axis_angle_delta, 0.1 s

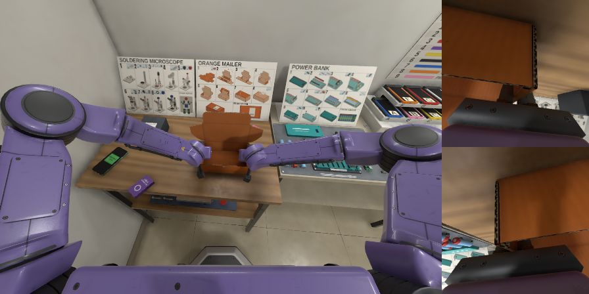R 545 -125 846, 61 -3 -79, 6 100 1, 13. L 562 84 853, 62 -3 -78, 7 100 1, 13. Base. Head 0 52. Camera 126 0 1437, 62 0 -78, 0 -100 0

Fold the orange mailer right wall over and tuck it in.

right position: 0.1 -0.1 0.2; rotation: 0.32 -0.95 0.06 1.5; gripper: 0.0
left position: -0.1 -0.3 -0.2; rotation: -0.04 0.73 -0.68 0.9; gripper: 0.0
base: 0.0 0.0 0.0
head: 0.1 0.0
